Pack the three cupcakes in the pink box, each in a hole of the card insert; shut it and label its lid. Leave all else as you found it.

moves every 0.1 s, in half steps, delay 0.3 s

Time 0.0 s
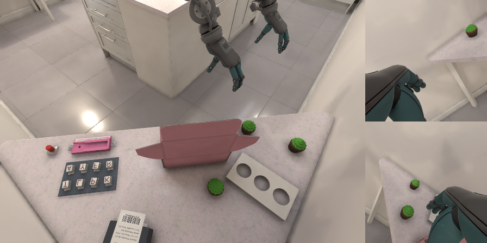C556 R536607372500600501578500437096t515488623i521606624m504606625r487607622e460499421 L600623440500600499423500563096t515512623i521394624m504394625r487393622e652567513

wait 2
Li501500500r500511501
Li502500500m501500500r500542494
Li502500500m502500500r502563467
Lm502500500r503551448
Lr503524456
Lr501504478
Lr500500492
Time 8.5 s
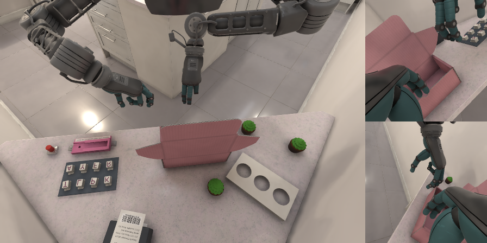C556 R461616349500600500599500511066t515506625i524586626m506588625r490540566e378583408 L506625367500600499514501599065t515494624i524415626m506412625r490460566e599565396

R524520483t500508500i500494500m500495500 L536510470500542500500t500498500i500505500m500505500
R523522481t500502500m500496500 L536510468500542500500t500498500m500503500
R525522481t500499500i500498500m500499500 L536510468500542500500
R525520481t500504499i500497499m500496499r500500499 L536510470501542502500t500492499i499505499m500505499r500500498
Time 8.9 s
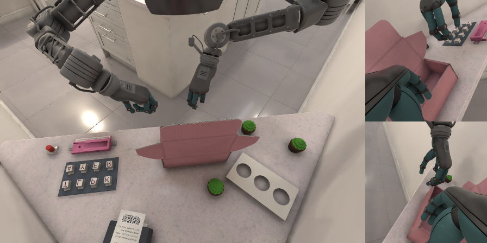C556 R465620345500600500599500511040t515519625i524574626m506574625r490540566e383586405 L513627361500600500543500590038t515480624i524426626m506427625r490460566e611562402

R523520481t500502500i500500499m500499500r501500500 L536510470501542502500t500497500i500502500m500502500r499500500
R523522481r501500500 L536510468500542500500t500499500i500499500m501500500r500500501e509482507
R523522481i500501500m500501500r500500501 L534510469500542500500t500502500i500498500m500498500r500500501
R523520481 L534508469500542500500t500502500
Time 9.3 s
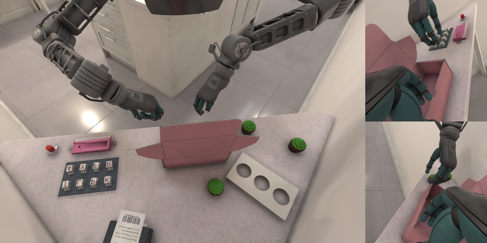C556 R471625341501600500599499510033t515522624i524570625m506570625r490540566e388589401 L521629354499600500569500573031t515476624i524430625m506430625r490460565e618560408

R522518484 L536510470500542500500
R518516485 L536510470500542500500
R517514488 L532510472500542500500
R515512488 L529510475500538500500
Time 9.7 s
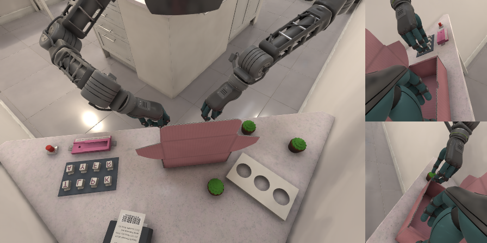C556 R475630337500600500599500510034t515522625i524571625m506571625r490540567e393592397 L528631348500600500587500548033t515477624i524429625m506429625r490460566e620558409

R511510490 L526508478498534501500
R508508493 L521506482498526501500
R505506496 L513504489500518500500
L507502495
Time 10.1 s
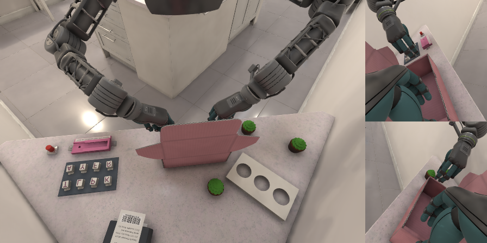C556 R479632334500600500599500510034t515522625i524571625m506571625r490540567e397593395 L535633342500600500598500522034t515478624i524429625m506429625r490460566e618564409

hold
L500500500
hold
R500504500 L499502498
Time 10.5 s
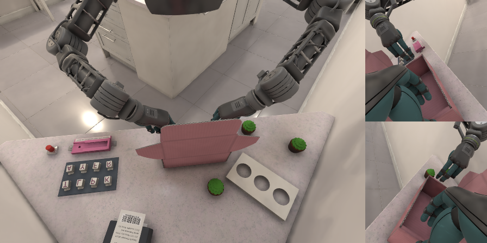C556 R480633333501600500599499510034t515522625i524571625m506571625r490540567e399594394 L538634339500600500599500511034t515478624i524429625m506429625r490460566e617567407

R502520499 L501520496
R506538498500498500500 L500540494e489514493
R504550499 L500554494e487518494
R502554499 L501556496
R500550500 L500554500
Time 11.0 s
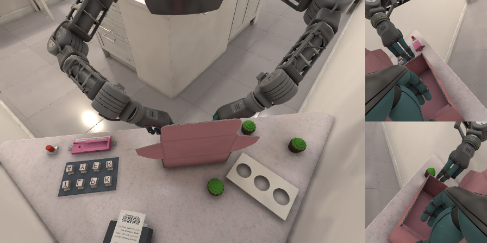C556 R480636333501600500599499510034t515522625i524571625m506571625r490540567e399594394 L538636339500600500599500511034t515478624i524429625m506429625r490460566e616568407

R500542500 L500544500
R500524500 L500524500
L500508500
hold
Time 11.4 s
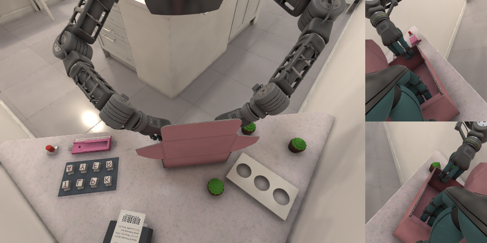C556 R480647333501600500599499511034t515522625i524571625m506571625r490540567e401598396 L538648338500600500599500511034t515478624i524429625m506429625r490460566e613573406

hold
Rt500506500i500496501m500496501 Lt500496500i500504500m500504500
hold
Rt500506500i500496500m500495500 Lt500496500i500504500m500504500
Rt500505500i500494500m500494500 Lt500496500i500504500m500504500
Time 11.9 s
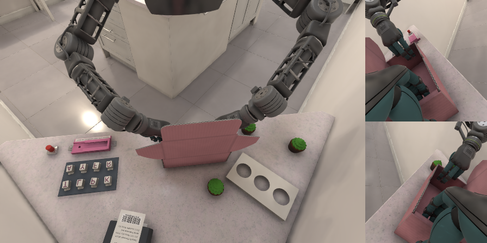C556 R480649333501600500599499511034t515522625i524571625m506571625r490540567e401599396 L538650338500600500599500511034t515478624i524429625m506429625r490460565e613575406

Rt500505500i500494500m500494500 Li500504500m500504500
Rt500505500i500494500m500494500 Lt500497500i500504500m500504500
Rt500505500i500494500m500494500 Lt500497500i500504500m500504500
Rt500505500i500494500m500494500 Lt500496500i500504500m500504500
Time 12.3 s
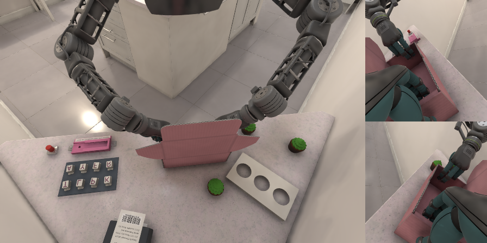C556 R480649333501600500599499511020t515530625i524565626m506564626r490540567e401599396 L538650338500600500599500511023t515472624i524435625m506434625r490460565e613575406

Rt500505500i500494500m500494500 Li500505500m500504500
Rt500501499i500493499m500499499 Lt499496500i500505500m500504500
R500500500t500507497i499496498m500496497r500500499 Lt499496500i500505500m500504500
Rt501514495i498494497m500494496r500500497 Lt500498500i500505500m500504500
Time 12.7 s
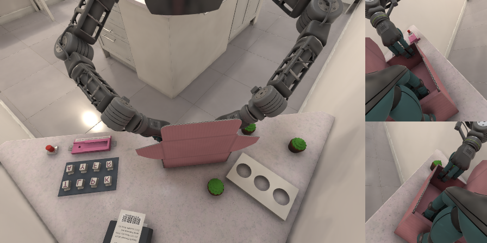C556 R480649333501600500599499511008t515535625i524558626m506558626r490540567e401599396 L538650338500600500599500511014t516469624i524440625m506439625r490460565e613575406

Rt502519493i497492496m500492496 Lt500501500i500505500m500504500
Rr500500497 Li500500499m500505500
Rr500500497 Lt500495499i499502499m500501499
Rr500500497 Lt501487497i499505498m500502498r500500499
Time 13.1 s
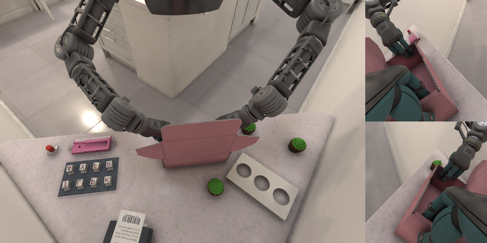C556 R481649333501600500599499511005t515536624i524556625m506556625r490540565e401599396 L538650338500600500599500511008t515467625i524445626m506444625r490460565e613574406

Rr500500497 Lt502482494i498508497m500505496r500500497
Lt502482494i498509497m500507497
Rr500501497 Lr500500497
Li498510497m499507497r500500497
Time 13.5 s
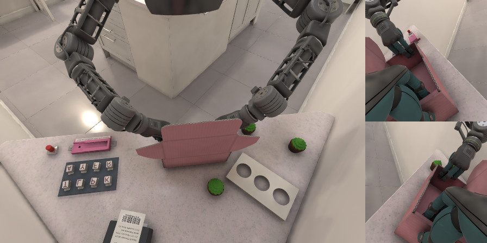C556 R480649333501600500599499511005t515537624i523556625m507556625r490540561e401599396 L538650338500600500599500511006t515466624i524445625m506445625r490459564e613575406

hold
Rr500501498 Lr500499497
hold
Lt501491497i499505498m500504498r500500499
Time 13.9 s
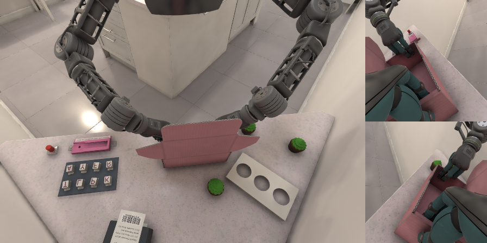C556 R480649333501600500599499511005t515537624i523556625m507556625r490541558e401599396 L538650338500600500599500511005t515465624i524446626m506445625r490459560e613575406

Rr500501499 Lt500499500i500499500m501500500r500501502
Lt500502500i500498500m500498500r500501502
Lt500504500i500496500m500496500
R500500500 L500500500t500510500i501487500m500488500r500500502
Lt500521500i500478499m500477500r500500504
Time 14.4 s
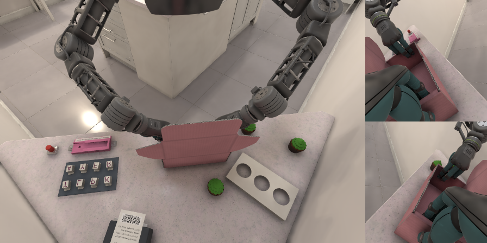C556 R480649333501600500599499511005t515537624i523556625m507556625r490543556e401599396 L538650338500600500599500511007t515466625i524445626m507445625r490459559e613575406

Lt500521500i499475499r500500504
Li499483499m500483500
Li500492500m500492500r500500503
Lt500502500r500500503
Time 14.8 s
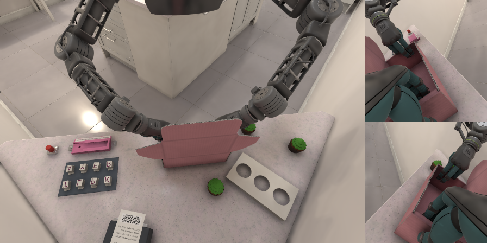C556 R480649333501600500599499511005t515537624i523556625m507556625r490543556e401599396 L538650338500600500599500511038t515481625i524428626m507427625r490460563e613575406

Lr500500503
Lr500500503
hold
hold
L500490500
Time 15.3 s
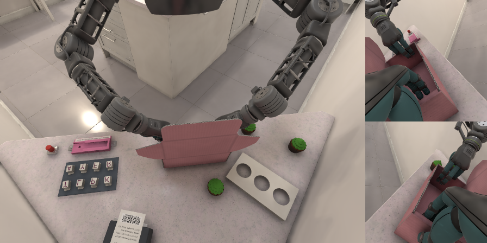C556 R480649333501600500599499511005t515537624i523556625m507556625r490543556e402599396 L538649338500600500599500511060t515491625i524415625m507416625r490460566e613574406

L500468500
L509444501500498500500r500499500e516468503
L525426500500492500500r500500499e531456515
L551422501500484500500
L579432502500474500500r500500499
